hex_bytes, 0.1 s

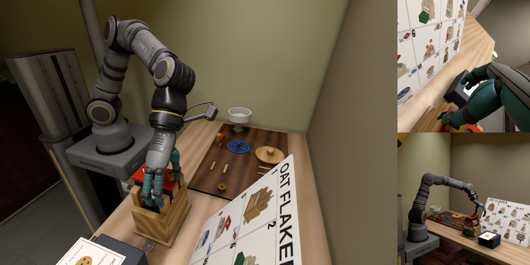R -67 278 256, 4 100 -2, -36 0 -93, 59, tips 14 2 104, 18 73 105, 3 74 106. Base. Camera 453, -1 51 86, 100 2 0

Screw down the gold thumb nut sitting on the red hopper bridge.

79680B7FB800800800533800800800800800800800800800800800800
